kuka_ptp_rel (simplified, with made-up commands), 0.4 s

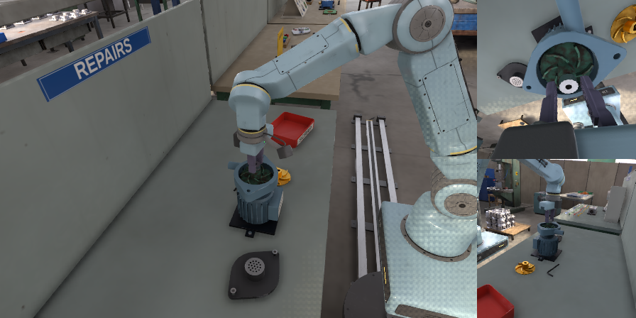R joints 10 24 27 97 -32 72 12, 542 84 189, 0 1 -100, -20 -98 -1, 32. Torso joints 413. Camera 388 629 648, 26 -75 -61, -96 -29 -6

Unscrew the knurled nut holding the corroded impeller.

PTP_REL {A1 -7.19, A2 -0.10, A3 -11.32, A4 -1.76, A5 4.85, A6 0.24, A7 42.04}
